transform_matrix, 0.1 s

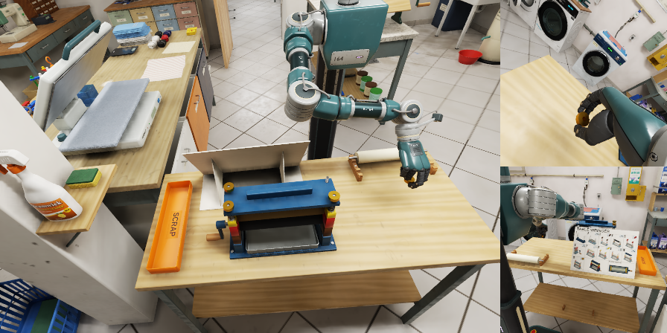R 507 164 951, 3 0 -100, 98 19 3, 22, tips 16 28 124, 24 65 125, 6 66 125, -10 42 58, -21 41 52. Base. Camera 1090 -277 1630, -70 -10 -71, -4 99 -10
matrix: -0.186 0.982 0.029 0.507 0.982 0.186 0.002 0.164 -0.003 0.029 -1.000 0.951; gripper: 0.022; thumb: 0.016 0.028 0.124; index: 0.024 0.065 0.125; middle: 0.006 0.066 0.125; ring: -0.010 0.042 0.058; little: -0.021 0.041 0.052
base: 0.000 0.000 0.000

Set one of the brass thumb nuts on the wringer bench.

matrix: -0.296 0.955 0.026 0.493 0.955 0.295 0.010 0.212 0.002 0.028 -1.000 0.908; gripper: 0.008; thumb: 0.016 0.033 0.123; index: 0.024 0.064 0.124; middle: 0.006 0.063 0.124
base: 0.000 0.000 0.001
